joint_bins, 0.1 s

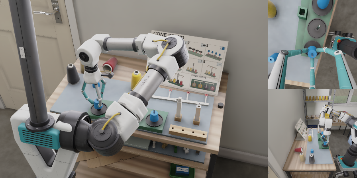R joints 125 28 -108 112 -74 77 99, 446 -11 85, 0 0 -100, -94 34 0, 29, tips 0 -22 199, 19 11 199, -16 9 199. Torso joints 197. Base. Camera -488 -485 1103, 70 22 -68, 26 -96 -4

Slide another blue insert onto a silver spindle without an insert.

128 128 128 128 128 128 128 21 128 128 128 128 128 128 128 128 128 128 128 128 128
